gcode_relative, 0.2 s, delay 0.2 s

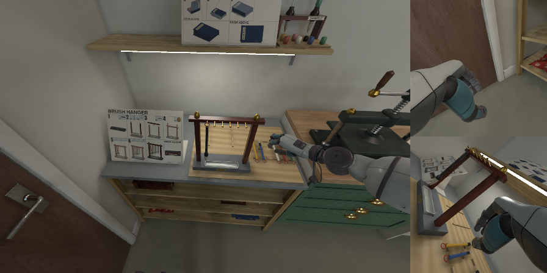R 627 -359 967, 58 13 -81, 56 66 50, 18, tips 22 39 154, 30 77 155, 6 77 155. L 215 324 365, 25 1 -97, -25 -97 -7, 40, tips 21 -27 153, 30 -88 154, 6 -88 155. Base. Camera 130 -2 1537, 72 -2 -70, -3 -100 0

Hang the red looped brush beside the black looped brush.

T1 G91 G1 X14.4 Y-28.5 Z-13.7 A-2.8 B3.4 C7.0 S17.6
T2 G91 G1 X0.0 Y0.0 Z0.0 A0.0 B0.0 C0.0 S40.3
